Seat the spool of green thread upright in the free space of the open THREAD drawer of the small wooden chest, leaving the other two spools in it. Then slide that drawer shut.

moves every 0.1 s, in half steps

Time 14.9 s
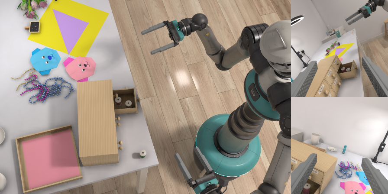C565 R513812454410507458457482588080e605862467 L548814344456508589584539538080e629842313

R500500500500500500476
R499504492502498498500
R500510478503496494500
R501520458508490489500
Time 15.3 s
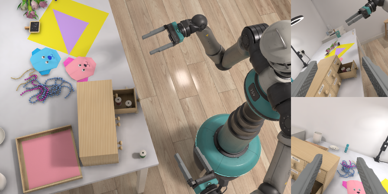C565 R513813451411510456455481587057e605862467 L548814344456508589584539538080e629842313

R502530438513484484500
R501536429517480481500
R500536427518478477500
R501536431518478475500
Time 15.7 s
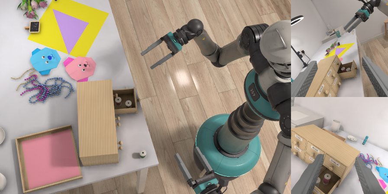C565 R513821436421529446439479577056e599860470 L548814344456508589584539538080e629842313

R500534435518478475500e445478511
R502532438518476477500e442476507
R502530439518476477500e441474505
R502530439518478477500e439470498
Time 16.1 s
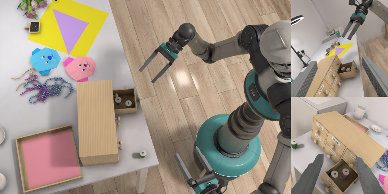C565 R514827424436547440426481564056e587855472 L548814344456508589584539538080e629842313

R502530439518478477500e441468490
R502530438518476475500e442462497
R502530438518476475500e443458501
R502532436518478477500e444456497
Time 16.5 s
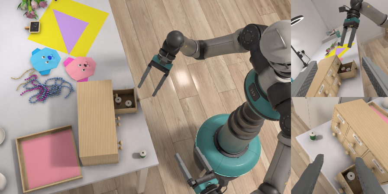C565 R514834409459568439412489546056e575847471 L548814344456508589584539538080e629842313

R503534432518478477500e446458485
R504538426518478477500e447456477
R503544417518478479500e452460460
R500552413513484484500
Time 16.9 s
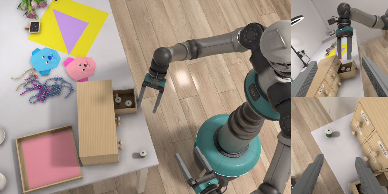C565 R515843393481581445405499531056e563838466 L548814344456508589584539538080e629842313

R499558409505492493500
R498562413
R499568417
R498572425
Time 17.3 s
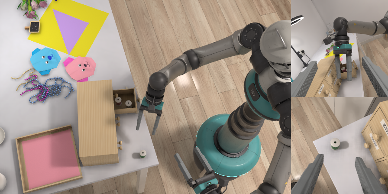C565 R515857375484582446404500529056e563840454 L548814344456508589584539538080e629842313

R496574437
R495564457
R496548475
R498528488e510512487
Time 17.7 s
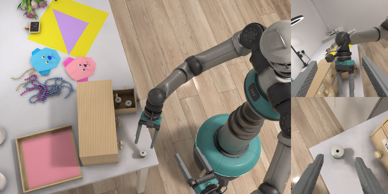C565 R513869366484582445404500529056e565842448 L548814344456508589584539538080e629842313

hold
hold
hold
hold
hold
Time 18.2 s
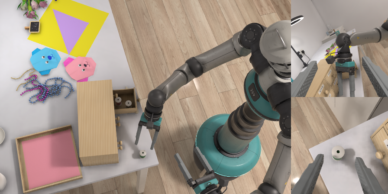C565 R514870366483582445404500529056e566843447 L548814344456508589584539538080e629842313

R499512494
R499524484
R498536475
R497540471
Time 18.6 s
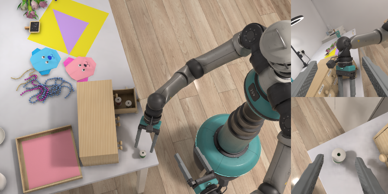C565 R513874363483582445404500529056e567844444 L548814344456508589584539538080e629842313

R498534477
R496522485
hold
R498502498
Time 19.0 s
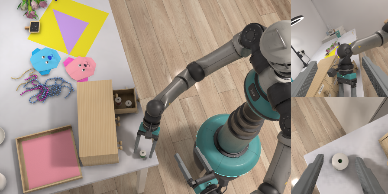C565 R512880359483582445404500529056e567844442 L548814344456508589584539538080e629842313

hold
R500500500500500500460
R502500500500500500460
R502500500500500500460
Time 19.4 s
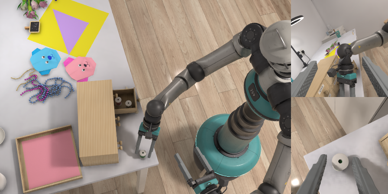C565 R513880359483582445404500529040e567844442 L548814344456508589584539538080e629842313

R500502500500500500460
R500502500500500500464
R500500500
hold
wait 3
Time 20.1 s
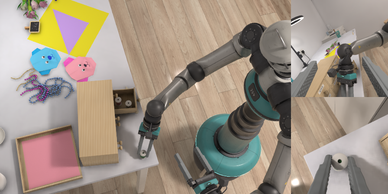C565 R513880359483582445404500529027e567844442 L548814344456508589584539538080e629842313

R497488506
R496472514
R492448525
R488434535
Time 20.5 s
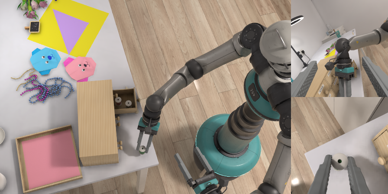C565 R511872363483582445404500529027e566843444 L548814344456508589584539538080e629842313

R485432544e482482523
R483440554e485484528
R479454566500502498500e488488537
R476470575
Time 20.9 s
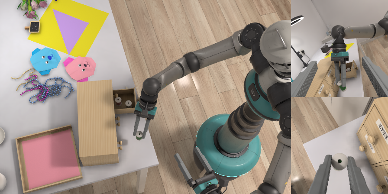C565 R507861376483582445405500530027e562839450 L548814344456508589584539538080e629842313

R472486587500502500500
R470496596
R470504600500502500500
R470504600e509494554
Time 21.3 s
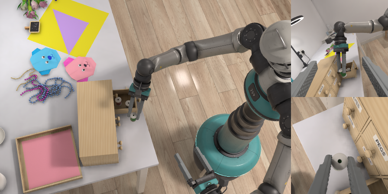C565 R501860396482582445405500531027e562838463 L548814344456508589584539538080e629842313

R469504602500502500500e508492550
R470506600e506490548
R471508595502502500500e505488543
R474508585e504486535
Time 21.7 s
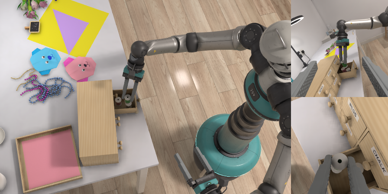C565 R494861417481582446405500532027e564836473 L548814344456508589584539538080e629842313

R482508564
R487506541
R493504519
hold
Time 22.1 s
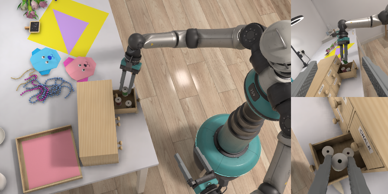C565 R492862425481582446405500532027e564834477 L548814344456508589584539538080e629842313

hold
hold
R500512498
R502528498
R502546500
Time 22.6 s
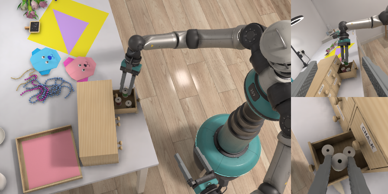C565 R492866424481582446405500532027e565835477 L548814344456508589584539538080e629842313

R500554500
R500550500
R500542500
R500528500
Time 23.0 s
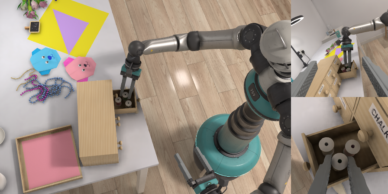C565 R492876425481582446405500532027e567838477 L548814344456508589584539538080e629842313

R500516500
R500508500
hold
hold
R500500500500500500510
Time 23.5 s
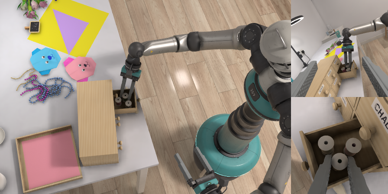C565 R492877424481582446405500532027e567838476 L548814344456508589584539538080e629842313

R500500500500500500507
hold
hold
R502498502
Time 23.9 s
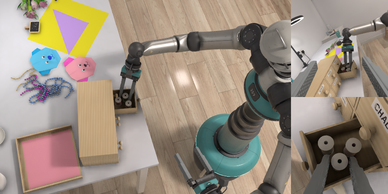C565 R492877424481582446405500532034e567838476 L548814344456508589584539538080e629842313

R503488509
R505472517
R512454528
R517446533500502500500e510492528
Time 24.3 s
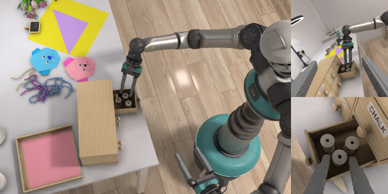C565 R493872428481582446405500532034e568837480 L548814344456508589584539538080e629842313

R527454523498510500500
R538470502496518501500
R551486484496526501500
R557496473495534503466
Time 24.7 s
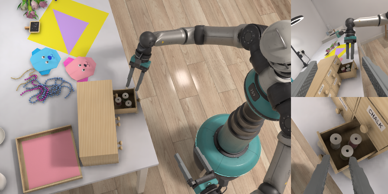C565 R501865430474581447410499544034e575840486 L548814344456508589584539538080e629842313

R558502469495536503500
R551506470493536503500e555540499
R532520477493532503500
R515536484495528503500
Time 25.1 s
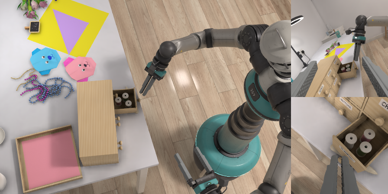C565 R511866424460578452423499564006e587848487 L548814344456508589584539538080e629842313

R501542492498520502500
R494536497498514502500
R494522499498508502500
hold
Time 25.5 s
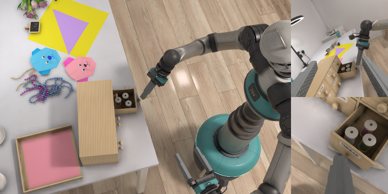C565 R511874423452576457433500574000e592852485 L548814344456508589584539538080e629842313

hold
hold
R492500501
R482500499
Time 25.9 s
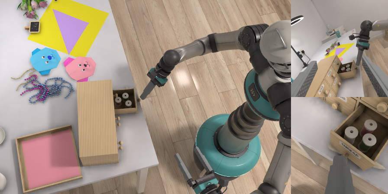C565 R511874423452576457433500574000e592852484 L548814344456508589584539538080e629842313

R470502495
R461504494
R448502494
R440502494
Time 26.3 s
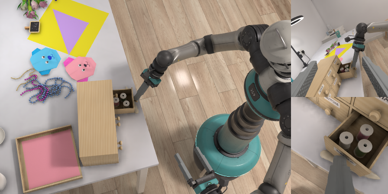C565 R503874422452576457433500574000e586851481 L548814344456508589584539538080e629842313

R436502494
R438502494
R444504493
R452504494
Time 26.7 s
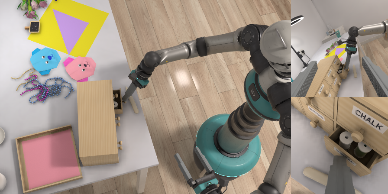C565 R490875420452576457433500574000e577847475 L548814344456508589584539538080e629842313

R462502496e476492474
R470502497
R480502497
R486502498
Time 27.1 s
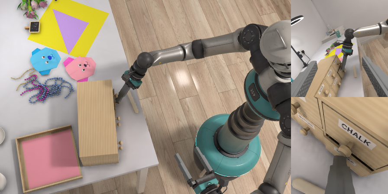C565 R483875419452576457433500574000e572846471 L548814344456508589584539538080e629842313

R490502498
R490502498
hold
hold
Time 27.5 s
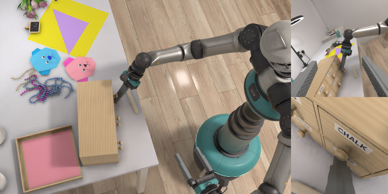C565 R482875419452576457433500574000e571845470 L548814344456508589584539538080e629842313

hold
R510496502
R524490502
R542478505
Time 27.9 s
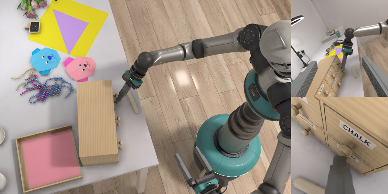C565 R485873419452576457433500574000e573846472 L548814344456508589584539538080e629842313

R554468507500502500540
R562458506500500498540
R562450506500500498540
R556446505500500500540
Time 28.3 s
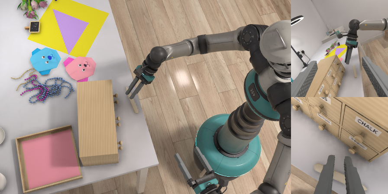C565 R498864421452577458434500575021e578847479 L548814344456508589584539538080e629842313

R550450506500500500540e512500516
R536460504500500500540
R524474502500498498540
R512488502500498498537
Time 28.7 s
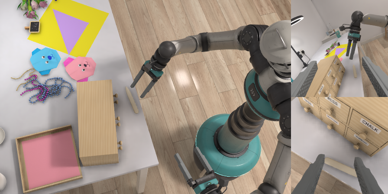C565 R505856422452577458433499574057e580847482 L548814344456508589584539538080e629842313

R502496500
hold
hold
hold
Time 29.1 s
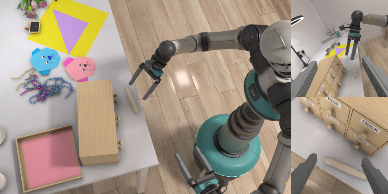C565 R505856422452577457433500574080e580846482 L548814344456508589584539538080e629842313

hold
hold
hold
hold
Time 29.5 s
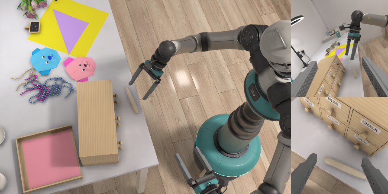C565 R505856422452577457433500574080e580846482 L548814344456508589584539538080e629842313

hold
hold
hold
hold
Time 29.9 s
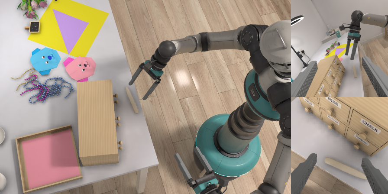C565 R505856422452577457433500574080e580846482 L548814344456508589584539538080e629842313

done
